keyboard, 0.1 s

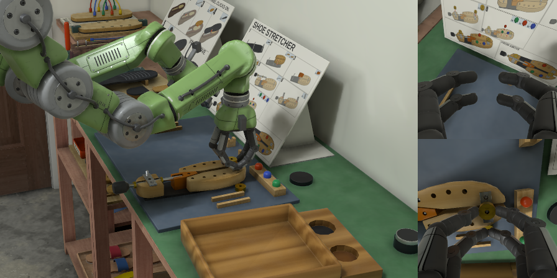R 73 748 1462, 1 100 0, 95 -1 30, 21, tips 19 -18 146, 18 18 146, -18 8 143, -18 -6 142. L -4 678 1690, 44 75 49, 75 0 -66, 28, tips 18 22 130, 18 -21 130, -18 -22 131, -18 22 131. Base. Camera 816, 1 43 90, 100 -2 0

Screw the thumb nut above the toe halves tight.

R> x14 thumb 0 -2 1 index 1 3 1 middle 0 -1 -1 ring 0 1 -1
